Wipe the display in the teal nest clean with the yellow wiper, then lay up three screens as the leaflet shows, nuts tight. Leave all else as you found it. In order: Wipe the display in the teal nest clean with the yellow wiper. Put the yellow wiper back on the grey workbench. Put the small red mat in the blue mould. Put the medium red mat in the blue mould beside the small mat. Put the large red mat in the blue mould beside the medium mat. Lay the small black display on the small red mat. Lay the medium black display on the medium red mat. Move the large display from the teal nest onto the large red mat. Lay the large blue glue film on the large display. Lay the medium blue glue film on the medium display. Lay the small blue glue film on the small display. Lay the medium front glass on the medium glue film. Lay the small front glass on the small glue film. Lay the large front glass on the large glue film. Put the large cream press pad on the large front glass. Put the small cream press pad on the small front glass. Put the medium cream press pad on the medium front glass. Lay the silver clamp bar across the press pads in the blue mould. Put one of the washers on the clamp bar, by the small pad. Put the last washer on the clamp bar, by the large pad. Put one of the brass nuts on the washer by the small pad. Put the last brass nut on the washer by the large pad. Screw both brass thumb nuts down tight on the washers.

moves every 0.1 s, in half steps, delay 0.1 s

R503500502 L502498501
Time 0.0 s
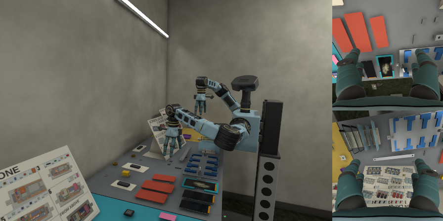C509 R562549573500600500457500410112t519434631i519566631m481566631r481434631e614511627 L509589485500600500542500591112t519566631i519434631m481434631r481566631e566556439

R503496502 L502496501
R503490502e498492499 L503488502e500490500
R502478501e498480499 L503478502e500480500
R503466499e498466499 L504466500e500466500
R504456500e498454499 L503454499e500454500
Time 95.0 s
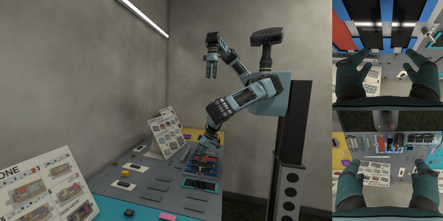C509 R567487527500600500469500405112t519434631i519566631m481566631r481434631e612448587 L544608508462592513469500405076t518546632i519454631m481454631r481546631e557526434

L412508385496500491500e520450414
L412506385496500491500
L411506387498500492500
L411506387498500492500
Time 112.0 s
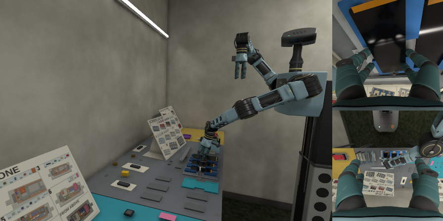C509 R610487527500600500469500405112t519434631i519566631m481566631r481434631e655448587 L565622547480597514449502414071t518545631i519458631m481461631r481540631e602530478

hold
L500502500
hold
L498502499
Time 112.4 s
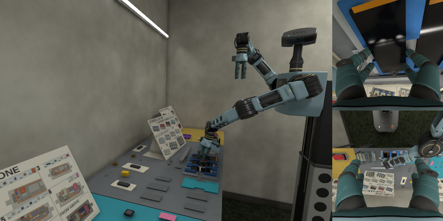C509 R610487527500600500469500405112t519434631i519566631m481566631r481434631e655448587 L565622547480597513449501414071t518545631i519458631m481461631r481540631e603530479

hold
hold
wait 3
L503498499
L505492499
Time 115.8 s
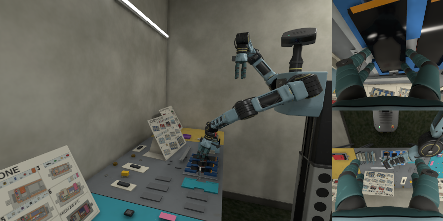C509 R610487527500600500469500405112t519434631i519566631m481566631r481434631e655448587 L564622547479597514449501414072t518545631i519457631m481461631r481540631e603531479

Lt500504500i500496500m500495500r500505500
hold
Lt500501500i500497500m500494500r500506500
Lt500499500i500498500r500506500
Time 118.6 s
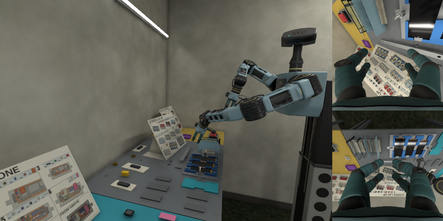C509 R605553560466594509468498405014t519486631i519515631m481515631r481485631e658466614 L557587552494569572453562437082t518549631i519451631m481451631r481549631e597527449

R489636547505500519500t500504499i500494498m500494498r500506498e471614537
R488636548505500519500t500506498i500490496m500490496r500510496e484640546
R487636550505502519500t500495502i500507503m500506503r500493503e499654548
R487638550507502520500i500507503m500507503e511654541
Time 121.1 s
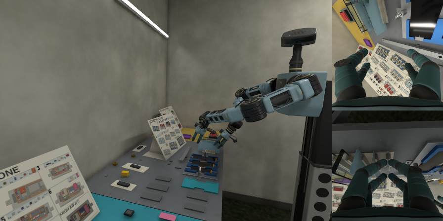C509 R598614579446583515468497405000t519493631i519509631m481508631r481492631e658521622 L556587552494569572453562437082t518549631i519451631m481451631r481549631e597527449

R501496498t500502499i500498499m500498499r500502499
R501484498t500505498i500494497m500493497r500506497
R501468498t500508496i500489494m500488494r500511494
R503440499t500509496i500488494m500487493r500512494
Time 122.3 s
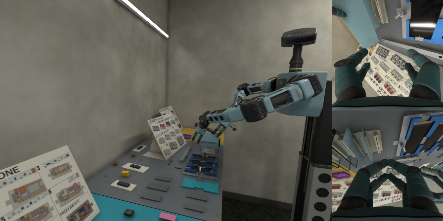C509 R591591573440580497469473409000t519495631i519507630m481506631r481494631e665511628 L557587552494569572453562437082t518549631i519451631m481451631r481549631e597527449

R430512445426498526500
R435514448432498525500
R446514454441498521500
R460512465453498516500
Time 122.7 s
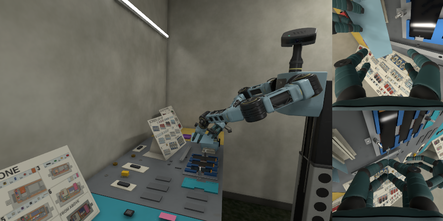C509 R579592563430565469475437426000t519495631i519507630m481506631r481494631e667522626 L556587552494569572453562437082t518549631i519451631m481451631r481549631e597527449

R475508476468500511500
R488506486482500508500
hold
hold
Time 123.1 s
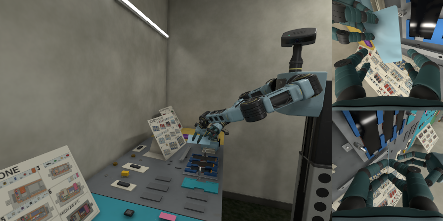C509 R574593559427554458480424438000t519495631i519507630m481506631r481494631e668528624 L556587552494569572453562437082t518549631i519451631m481451631r481549631e597527449

hold
hold
hold
hold
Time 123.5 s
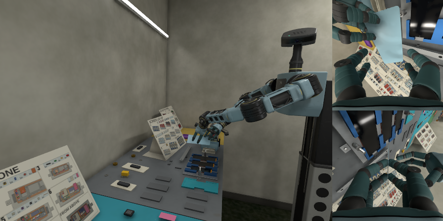C509 R574593559427553458480424439000t519495631i519507630m481506631r481494631e669529624 L556587552494569572453562437082t518549631i519451631m481451631r481549631e597527449

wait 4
R504498498
hold
hold
R503498499
hold
hold
L498508508498500499500
L494516518498502496500
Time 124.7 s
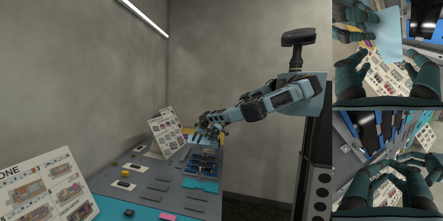C509 R575593559427553458480424439000t519495631i519507630m481506631r481494631e669529624 L556588553495569572454562437082t518549631i519451631m481451631r481549631e597527449

L493528531
L494536538498504496500
L499534534
L504528525
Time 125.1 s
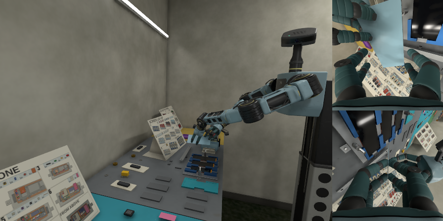C509 R575593559427553458480424439000t519495631i519507630m481506631r481494631e669529624 L555593558498570571454562437082t518549631i519451631m481451631r481549631e598530458

hold
L504508505
hold
hold
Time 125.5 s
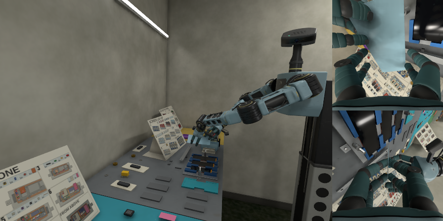C509 R575593559427553458480424439000t519495631i519507630m481506631r481494631e669529624 L555595560498570571454562437082t518549631i519451631m481451631r481549631e599531461

hold
Lt500494500i500506500m500505500r500496500
hold
Lt500494500i500506500r500496500
Li500504500m500505500r500496500
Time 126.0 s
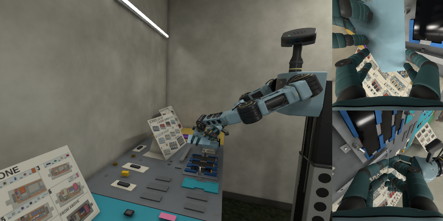C509 R575593559427553458480424439000t519495631i519507630m481506631r481494631e669529624 L555595560498570571454562437072t518544631i519455631m481456631r481545631e599531461

Lt500500501i500501500r500496500
Lt500498500i500503500m500501500r500499500
hold
Lr500501500
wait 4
Rt500504498i500494497m500494497r500506497
Rt500501500i500501500m500499500r500499500
Rt500498500i500502500m500502500r500498500
Rt500496500i500504500m500504500r500496500
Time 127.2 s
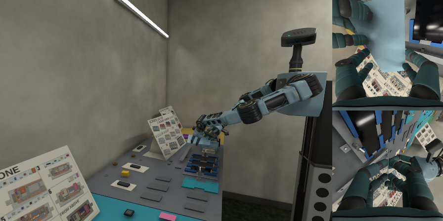C509 R575593559427553458480424439000t519495631i519509631m481507631r481493631e669529624 L555595560498570571454562437072t518543631i519455631m481457631r481544631e599531461

Rt500491500i500506500m500507500r500493500
Ri500506500m500507500r500494500
Ri500504500m500504500
Rt500499500i500500501
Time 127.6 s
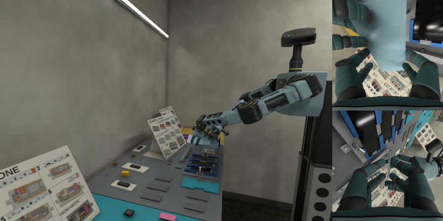C509 R575593559427553458480424439012t519486631i519515631m481514631r481487631e669529624 L555595560498570571454562437071t518543631i519456631m481457631r481544631e599531461

R508494502i500499500
R518486508
R534476518
R549464527
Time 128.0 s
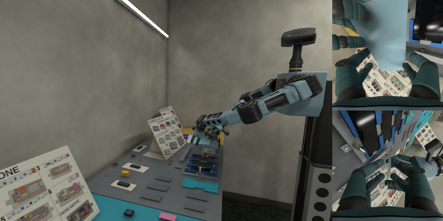C509 R576592560427553458480424439012t519486631i519514631m481514631r481486631e671528626 L555595560498570571454562437071t518543631i519456631m481457631r481544631e599531461

R560464540509500496500
R563472555523500493500
R562488572540500487500 L505500496495500501500t500498500i500503500m500501500r500499500
R560502584555500481500e506414525 L508502491488498505500
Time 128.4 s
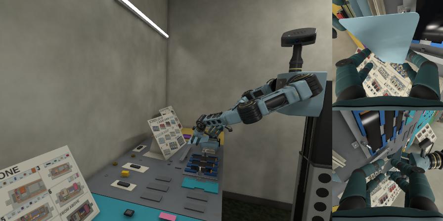C509 R585587567428557462478428434012t519486631i519514631m481514631r481486631e678519632 L555595560498570571454562437068t518542631i519458631m481457631r481544631e599531461

R558512590565500476500 L517508482473498510500t500500501i500501501r500498500
R550514581562500478500 L520512477465498512500m500501500
R534510553542500483500 L516508481i500499500
hold
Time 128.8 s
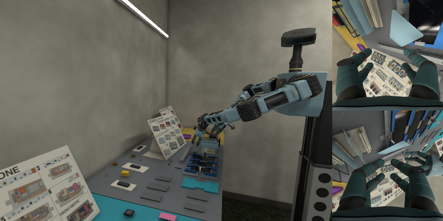C509 R593589581434574483472456415012t519486631i519514631m481514631r481486631e679509634 L557597557494579561452551429067t518542632i519459631m481458631r481542631e597527461

hold
R502500501 L502500497
Lt500500499
hold
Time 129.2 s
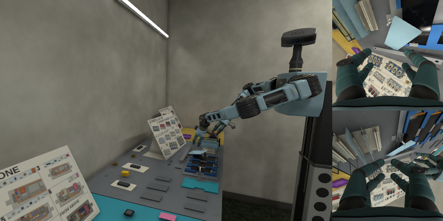C509 R595590584437576488471462412012t519486631i519514631m481514631r481486631e678508634 L558597556493581558451547427067t518542631i519458631m481458631r481542631e597526461

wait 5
R502500497 L502496497t500501500i500499500m500499500r500501500
R499502490496506502500 L501488494505500499500t500508500i500492500m500492500r500507500
R496504479491514507500 L498476487513500498500
R490512462484528511500 L496460479523500497500i500494500
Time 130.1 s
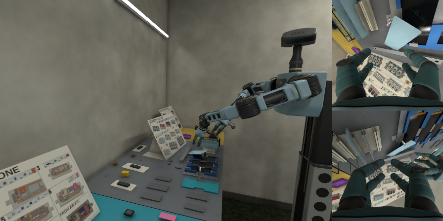C509 R594590583436576488469460414012t519486631i519514631m481514631r481486631e677509634 L558596556493580559451549428079t518548631i519453631m481453631r481547631e597526459

R483516446474542517500 L496450472529500494500
R480520432466554522500 L497452473528500496500
R476522426464560525500 L496462479523500497500
R476524423461562526500e456598444 L498476487
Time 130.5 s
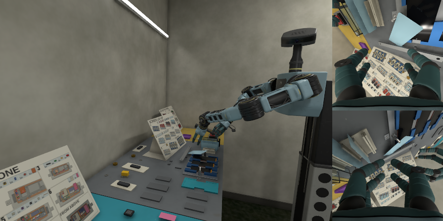C509 R591593574427568495453444431012t519486631i519514631m481514631r481486631e673521630 L557588552494571570453560435083t518549631i519451631m481451631r481549631e597527450

R475524420461562526500
R475524420460564528500 L502494497503500499500
R475524420461564526500
R475524420461564526500
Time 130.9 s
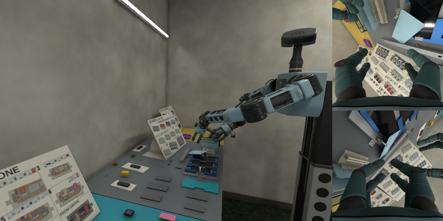C509 R587597563419559507444428459012t519486631i519514631m481514631r481486631e666537618 L556587552495569572453562437083t518549631i519451631m481451631r481549631e598528449

R476524419461564526500e464588384
R475524420461564526500
R476524423464562525500
R471528434468554523500
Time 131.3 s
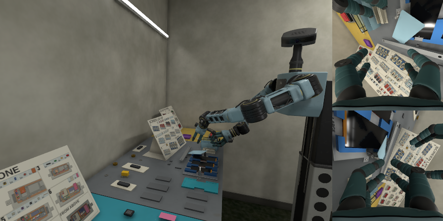C509 R582601551417551524447415496012t519486631i519514631m481514631r481486631e661550599 L557587552495569572453562437083t518549631i519451631m481451631r481549631e598528449

R468536448473546519500
R461548472480532514500
R456554495
R461550507494508503500
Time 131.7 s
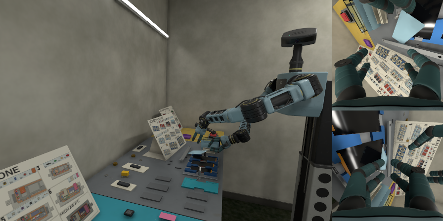C509 R576607544420547538458412520012t519486631i519514631m481514631r481486631e659556582 L557587551495569572453562437083t518549631i519451631m481451631r481549631e598528449

R470538512
R483522509
R494510506
hold
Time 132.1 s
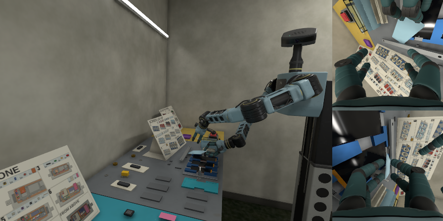C509 R571613545421547539459412522012t519486631i519514631m481514631r481486631e658556579 L556587552495569572453562437083t518549631i519451631m481451631r481549631e598528449

hold
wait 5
L503500502
L505500503
hold
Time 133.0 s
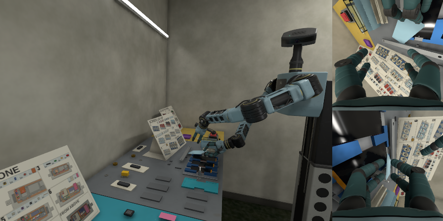C509 R571613545420547538459412523012t519486631i519514631m481514631r481486631e658556579 L557587552495569572453562437083t518549631i519451631m481451631r481549631e598528449

hold
hold
R495502504
R488508509
R477514515499502502500
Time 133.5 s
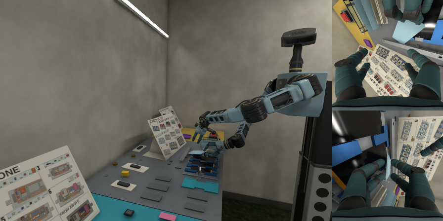C509 R569614546421547539459412522012t519486631i519514631m481514631r481486631e657555579 L557587552495569572453562437083t518549631i519451631m481451631r481549631e598528449

R474516517e482490483
R475516515
R480512514t500505500i500495500m500495500r500505500
R488508509
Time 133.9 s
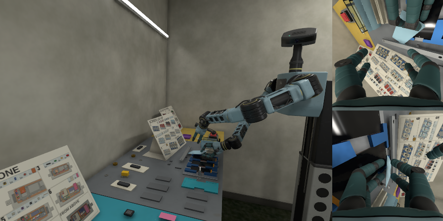C509 R565617549421547539460412523007t519489631i519512631m481512631r481488631e655554576 L557587552495569572453562437083t518549631i519451631m481451631r481549631e598528449

Rt500505500m500495500r500505500
Rt500505500i500495500m500495500r500505500
Rt500505500i500495500m500495500r500505500
R502498501i500495500m500495500r500505500
